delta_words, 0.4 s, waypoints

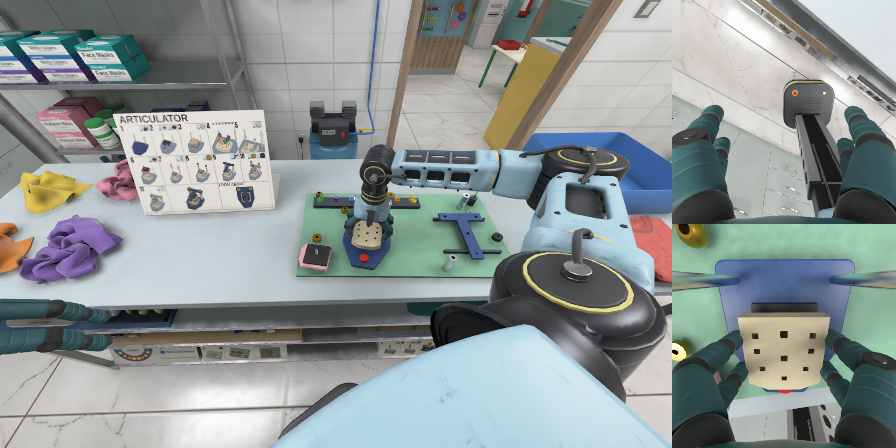R 88 517 406, 0 100 0, 98 0 -19, 72, tips 18 -44 131, 19 44 131, -19 44 131, -19 -44 131. L -344 302 52, 0 100 0, 84 0 55, 112, tips 19 66 131, 19 -66 131, -19 -66 131, -19 66 131. Base. Head -33 50. Camera 577, 0 76 64, 100 0 0

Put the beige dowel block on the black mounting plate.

R down 8 tipaway 0 close 15t500517499i500474497m500473497r500527497 L right 0 B500500500
